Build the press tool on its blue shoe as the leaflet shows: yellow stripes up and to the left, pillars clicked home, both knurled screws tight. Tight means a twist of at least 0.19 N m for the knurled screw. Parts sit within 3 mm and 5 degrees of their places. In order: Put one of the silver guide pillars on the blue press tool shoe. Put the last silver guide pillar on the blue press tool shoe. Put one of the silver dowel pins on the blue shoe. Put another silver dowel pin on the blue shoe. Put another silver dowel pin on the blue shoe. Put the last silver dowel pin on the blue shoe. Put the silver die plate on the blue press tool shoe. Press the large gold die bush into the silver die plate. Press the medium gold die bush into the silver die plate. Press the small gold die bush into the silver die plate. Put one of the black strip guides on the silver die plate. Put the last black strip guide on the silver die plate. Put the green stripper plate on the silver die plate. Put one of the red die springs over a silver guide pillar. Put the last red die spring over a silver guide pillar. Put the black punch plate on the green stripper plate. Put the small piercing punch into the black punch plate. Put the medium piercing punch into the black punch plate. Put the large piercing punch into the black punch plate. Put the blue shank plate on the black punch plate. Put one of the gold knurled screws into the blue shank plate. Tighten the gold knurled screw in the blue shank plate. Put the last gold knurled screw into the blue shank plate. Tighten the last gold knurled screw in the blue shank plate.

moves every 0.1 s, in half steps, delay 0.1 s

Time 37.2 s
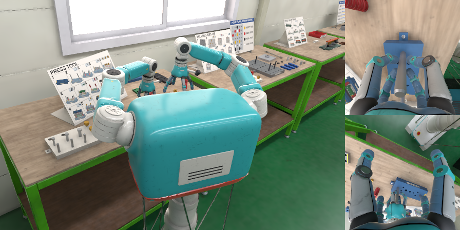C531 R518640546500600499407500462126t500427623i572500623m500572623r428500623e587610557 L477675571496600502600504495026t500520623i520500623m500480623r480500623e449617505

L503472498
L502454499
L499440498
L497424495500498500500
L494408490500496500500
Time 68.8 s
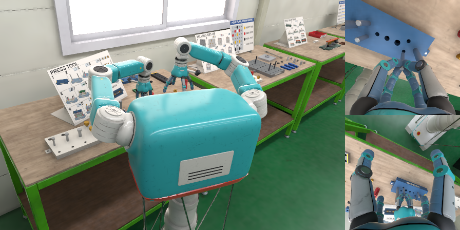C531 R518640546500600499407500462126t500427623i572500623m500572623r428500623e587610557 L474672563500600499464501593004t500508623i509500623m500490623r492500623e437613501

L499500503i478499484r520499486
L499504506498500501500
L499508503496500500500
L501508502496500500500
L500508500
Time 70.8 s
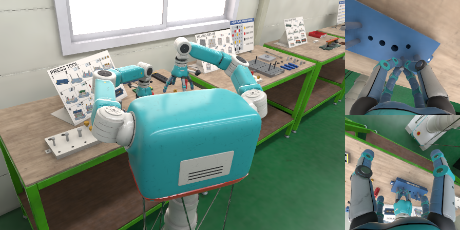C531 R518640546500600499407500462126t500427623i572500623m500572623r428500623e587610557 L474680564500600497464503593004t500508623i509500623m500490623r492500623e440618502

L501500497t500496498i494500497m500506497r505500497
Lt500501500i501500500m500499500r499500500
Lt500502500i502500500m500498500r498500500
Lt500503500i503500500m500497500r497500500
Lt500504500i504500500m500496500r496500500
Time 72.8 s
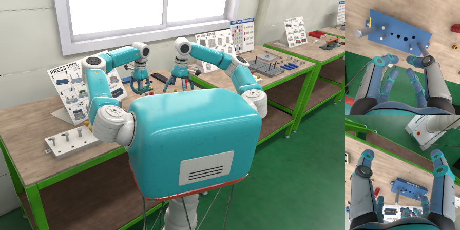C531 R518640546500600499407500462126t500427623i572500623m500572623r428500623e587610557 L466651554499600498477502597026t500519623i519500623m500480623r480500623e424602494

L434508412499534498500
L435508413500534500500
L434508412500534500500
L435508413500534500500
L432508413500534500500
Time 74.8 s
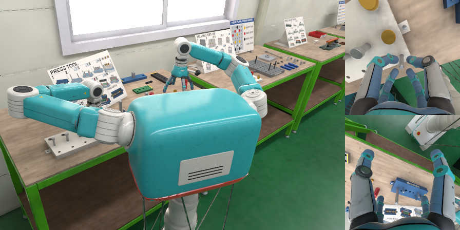C531 R518640546500600499407500462126t500427623i572500623m500572623r428500623e587610557 L427681503501600499546500589026t500519623i519500623m500480623r480500623e387613446

L499498498
L496498498499500503500
hold
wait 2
Lt500495500i495500500m500505500r504500500
hold
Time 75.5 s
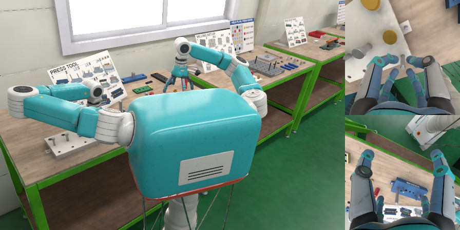C531 R518640546500600499407500462126t500427623i572500623m500572623r428500623e587610557 L427681503499600499546501589025t500519623i519500623m500480623r481500623e387613446

Lt500495500i495500500m500506500r504500500
Lt500495500i495500500m500506500r505500500
Lt500495500i495500500m500506500r505500500
Lt500495500i495500500m500506500r505500500
Lt500495500i494500500m500506500r505500500
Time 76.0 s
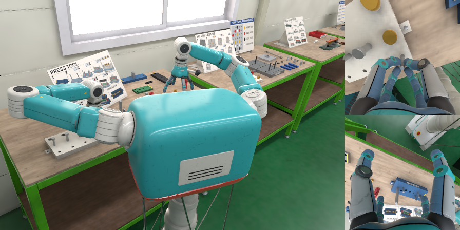C531 R518640546500600499407500462126t500427623i572500623m500572623r428500623e587610557 L427681503499600499546501589009t500511623i512500624m500488624r487500623e387613446

Li494500499m500507499r505500500
Lt500500499i499500499m500501499r505500500
Lt500496498i494500497m500507496r505500498
Lt500489494i485500491m500516491r513500492
Lt500484491i477500486m500523486r519500487
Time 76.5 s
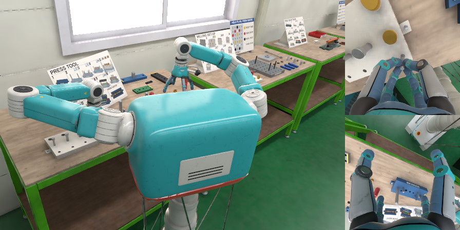C531 R518640546500600499407500462126t500427623i572500623m500572623r428500623e587610557 L427681503499600499546501589006t500509623i510500624m500490624r491500623e387613446

L502488499t500488493i481500489m500519489r515500490
L502470499
L502450499
L501434497
L501418497
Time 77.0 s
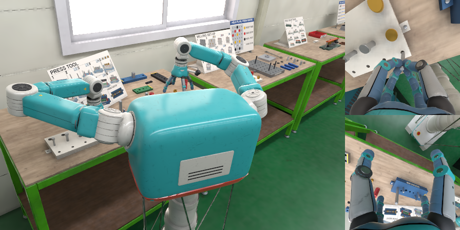C531 R518640546500600499407500462126t500427623i572500623m500572623r428500623e587610557 L427671503500600499546501589005t500508623i509500623m500491624r491500623e387609445

L501402497
L506392506
L514394517e512454516
L527412538i483500490e519466545
L542440561500500500500e529480574
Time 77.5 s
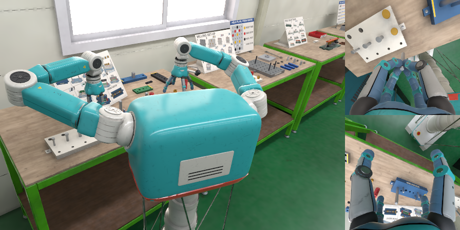C531 R518640546500600499407500462126t500427623i572500623m500572623r428500623e587610557 L429647506499600499545501589004t500508623i509500623m500491624r491500623e388600446

L554468580e537496595
L559486588e545504599
L560494590e553502594
L559498588t500488493i481500489m501520488r516500490
L561498587t500486492i479500487m501522486r518500488
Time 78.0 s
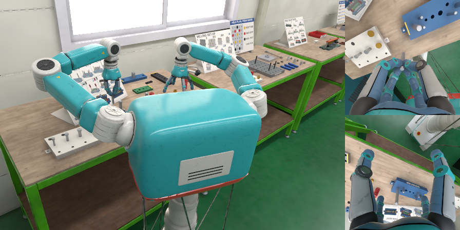C531 R518640546500600499407500462126t500427623i572500623m500572623r428500623e587610557 L445642532500600499546501589004t500508623i509500624m500491624r491500623e403598474

L562496589502500499500t500485491i477500485m501524485r520500487
L560498590t500484490i477500484m501525483r521500486
L559498588
L559502584m501524483
L554508580
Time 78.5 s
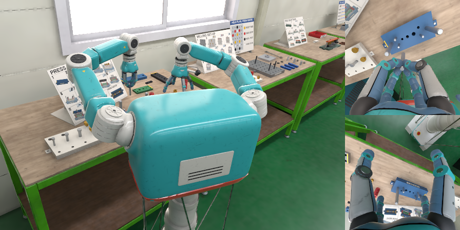C531 R518640546500600499407500462126t500427623i572500623m500572623r428500623e587610557 L461642556500600499546501589004t500508623i509500623m500491624r491500623e426599494

L545518566
L532528546
L518534529t500487492i480500487m501521487r518500489
L511538517t500488493i482500489m501519488r516500490
L506540510t500489493i483500489m501518489r515500491
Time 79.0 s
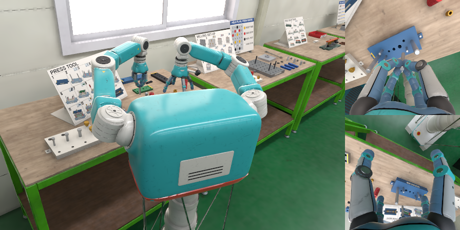C531 R518640546500600499407500462126t500427623i572500623m500572623r428500623e587610557 L469650568500600499546501589004t500508623i509500623m500491624r491500623e442604502

L505542504m501518489
L503540501m501518489
L501542497
L501542497
L499542498
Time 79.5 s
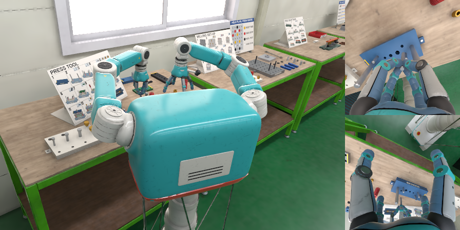C531 R518640546500600499407500462126t500427623i572500623m500572623r428500623e587610557 L469663569500600499546501589004t500509623i509500623m500491624r491500623e441610503

L500540500
L502538499
L502526499
hold
L501500497i483500490m501518489
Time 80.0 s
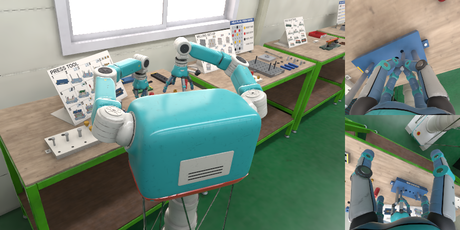C531 R518640546500600499407500462126t500427623i572500623m500572623r428500623e587610557 L469671569500600499546500589004t500509623i509500623m500491624r491500623e441615503

Lm501518489
Lm501518489
L500498500m501518489
L500502500498500504500m501518489
L500506500495500508500m501518489
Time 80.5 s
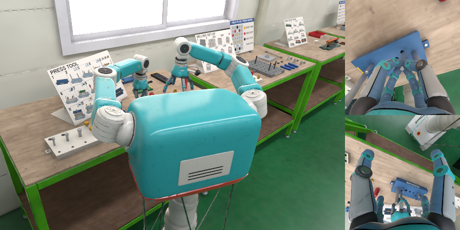C531 R518640546500600499407500462126t500427623i572500623m500572623r428500623e587610557 L469672569499600499546502589004t500509623i509500623m500491624r491500623e442615503

L500506500494500506500i483501490m501518490r515501491
L500506500i483501490m502518490r515501491
L500508500i483501490m502518489r515501491
L502508499i483501490m502518489r515501491
L502502499501500502500i483501490m502518489r515501491
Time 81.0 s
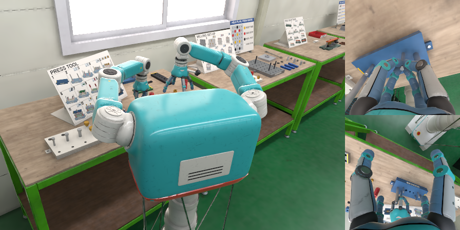C531 R518640546500600499407500462126t500427623i572500623m500572623r428500623e587610557 L469675570496600496546505589004t500509623i509500623m500491624r491500623e446616504

Li483501490m502518489r515501491
Li483501490m502518489r515501491
L501496497i483501490m502518489r515501491
Lt501489494i482501490m502518489r515501491
Li482501490m502518489r515501491
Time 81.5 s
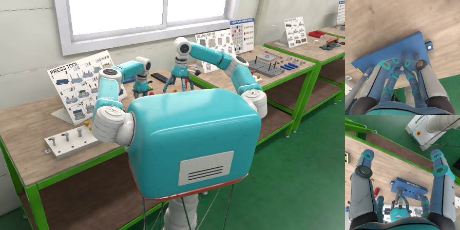C531 R518640546500600499407500462126t500427623i572500623m500572623r428500623e587610557 L469675570496600497546505589004t500509623i509500624m500491624r491500623e446616504

L501502497i482501489m502518489r515501491
L501512497i482501489m502518489r515501491
L499518498i482501489m502518489r515501491
L502520499i482501489m502518489r515501491
L502514499i482501489m502518489r515501491
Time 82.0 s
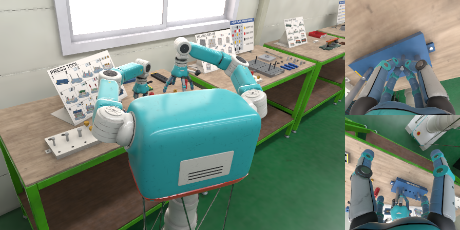C531 R518640546500600499407500462126t500427623i572500623m500572623r428500623e587610557 L469679570496600496546505589005t500509623i509500624m500491624r491500623e446619504

Li482501489m502518489r515501491
Li482501489m502518489r515501491
Li482501489m502518489r515501491
Li482501489m502518489r515501491
Lt500494497i491501495m501510495r508501496
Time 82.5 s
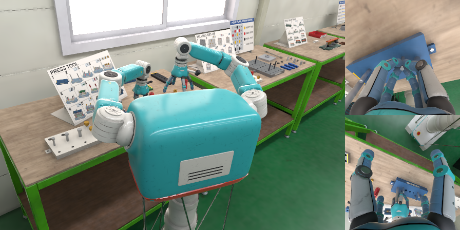C531 R518640546500600499407500462126t500427623i572500623m500572623r428500623e587610557 L469680570496600497546505589005t500509623i509500624m500491624r491500623e446619504

Lt500501500i499500500m500501500r501500500
Lt500502500i501500500m500499500r499500500
Lt500503500i503500500m500497500r497500500
Lt500503499i504500499m500496499r496500499
Lt500505500i506500499m500494499r494500500
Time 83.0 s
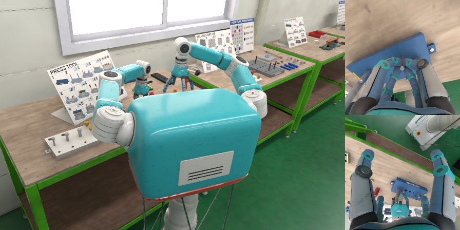C531 R518640546500600499407500462126t500427623i572500623m500572623r428500623e587610557 L469680570496600496546505589011t500512623i512500624m500488624r488500623e446619504

Lt500503500m500495499r496500500
Li503500500m500497500
L501490497t500501500i501500500m500499500
L501476497
L500462500
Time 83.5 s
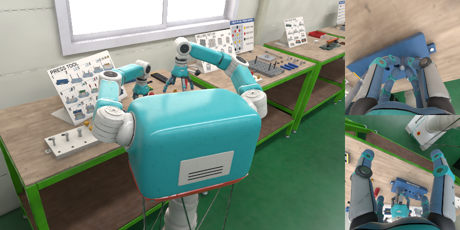C531 R518640546500600499407500462126t500427623i572500623m500572623r428500623e587610557 L469678570496600497546505589018t500516623i516500623m500484623r484500623e445618504

L502454499
L501442497
L501426497
L501420497
L501422497
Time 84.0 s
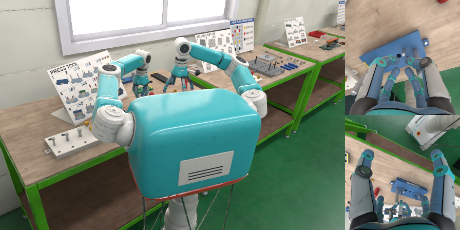C531 R518640546500600499407500462126t500427623i572500623m500572623r428500623e587610557 L469662570496600497546505589019t500516623i516500623m500484623r484500623e446609504

L501436497
L502452499
L502470499
hold
L501494497
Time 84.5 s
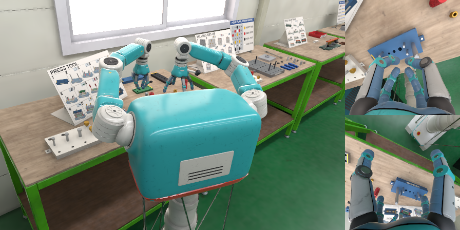C531 R518640546500600499407500462126t500427623i572500623m500572623r428500623e587610557 L469651570496600497546505589019t500516623i516500623m500484623r484500623e448604503

hold
hold
B501500504
B505500515
B511500532
R497498499 L496498500 B516502548
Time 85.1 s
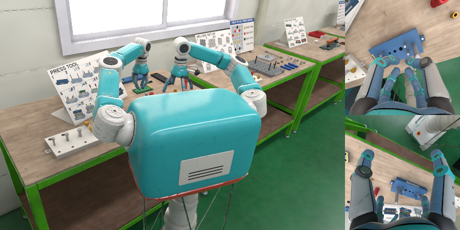C531 R515640547500600499409500459126t500427623i572500623m500572623r428500623e581610562 L465651569496600497543505590019t500516623i516500623m500484623r484500623e444604502

L494500501 B519503558
R497498499 B521505560
B522507554
B521510544
B518512531
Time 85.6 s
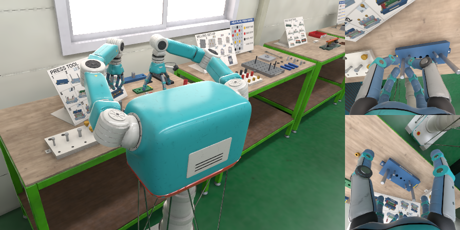C531 R486640550500600499422500437126t500427623i572500623m500572623r428500623e544610582 L431651559497600496518505598019t500516623i516500623m500484623r484500623e428604488

B513514518
R504496499 L506496499 B508516502
B503517492
hold
hold
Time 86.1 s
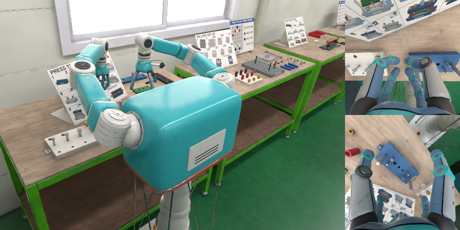C531 R476640553500600499427500432126t500427623i572500623m500572623r428500623e537610587 L422651557497600495512505599019t500516623i516500623m500484623r484500623e425604488

hold
hold
R502498500
hold
hold
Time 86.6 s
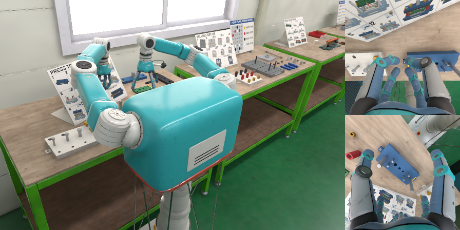C531 R477640552500600499426500432126t500427623i572500623m500572623r428500623e537610587 L422651558497600495512505599019t500516623i516500623m500484623r484500623e425604488

B500500500 E497500
E481500
E454500
E421500
E391500
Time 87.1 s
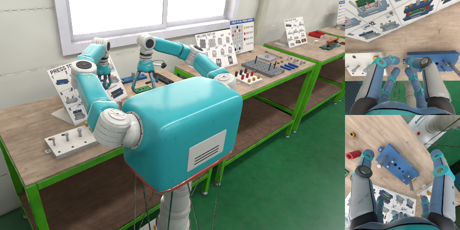C531 R477640552500600499426500432126t500427623i572500623m500572623r428500623e537610587 L422651557497600495512505599019t500516623i516500623m500484623r484500623e425604488

E367500
E353500
E349500
E357500
E375500
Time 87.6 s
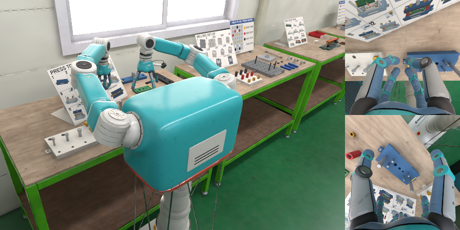C531 R477640552500600499426500432126t500427623i572500623m500572623r428500623e537610587 L422651558497600495512505599019t500516623i516500623m500484623r484500623e425604488

E402500
E436500
hold
hold
hold
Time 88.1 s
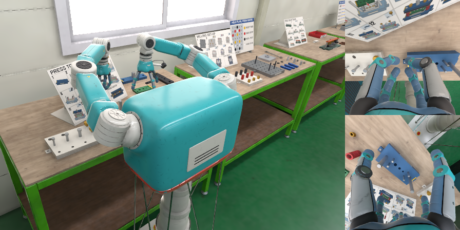C531 R477640552500600499426500432126t500427623i572500623m500572623r428500623e537610587 L422651558497600495512505599019t500516623i516500623m500484623r484500623e425604488

hold
hold
hold
R504498500t500501500i499500500m500499500r501500500 L500496496
R517506511500504500500t500509500i491500500m500491500r509500500e525494510 L496494478
R532516526500508500500t500512500i488500500m500488500r512500500e551484518 L489492457
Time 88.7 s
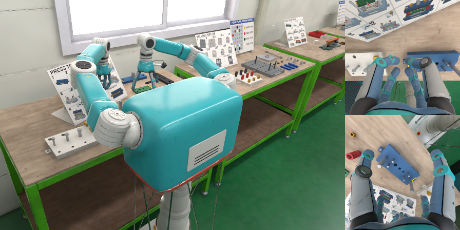C531 R478641554500600499426500433126t500430624i570500624m500570624r430500624e539609587 L422651556497600495512505599019t500516623i516500623m500484623r484500623e423603486

R549524542500514500500t500511500i489500500m500489500r511500500e573480521 L483490433502500498500
R562532553500516500500t500505501i498500501m500498501r502500501e587494522 L480488414
R570536559500518500500t500510502i482500502m500482502r518500502e591508519 L477486404502500498500
R574538563500520498500t500498499i497500499m500497499r503500499 L477486400
R574538563500520498500t500499498i500500498m500500498r500500498 L475486400
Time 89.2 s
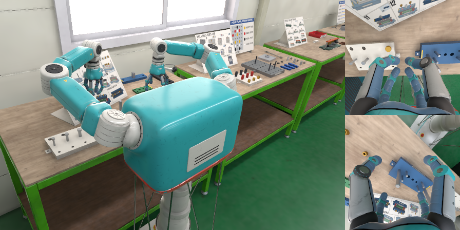C531 R495650569501600499416500446094t500444625i552500625m500552625r448500625e563609593 L416648533498600497512503599019t500516623i516500623m500484623r484500623e402601464

R572538561502518500500t500498498i505500498m500505498r495500498 L475486400502500498500
R574538563502518500500t500512500i484500499m500484499r516500499 L475486398
R574538563500520500500t500501500i501500500m500501500r499500500 L475488398
R574538563500520498500 L473486400500500500500
R574538563500520498500 L475488402500502498500
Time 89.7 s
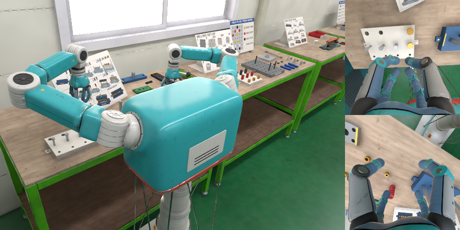C531 R514661587501600499408500462095t500444623i553500624m500553624r447500624e587612591 L409645506498600499512501599019t500516623i516500623m500484623r484500623e391599437

R574538563502520500500t500498500 L475488404502502498500
R572538561502518500500 L478488414
R572538563500518498500 L485490433
R574540565500520498500 L489494453
R572538565502520500500 L494496477
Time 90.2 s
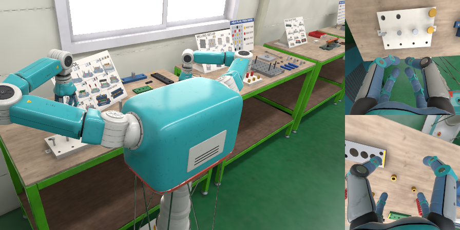C531 R534673605501600499402501480102t500442623i557500623m500557623r443500623e603612585 L404643486499600500513500599019t500516623i516500623m500484623r484500623e390598415

R572538563502518500500 L499496492
R570536559500518500500
R562532555500518500500
R549524544502514500500
R534516529502508498500
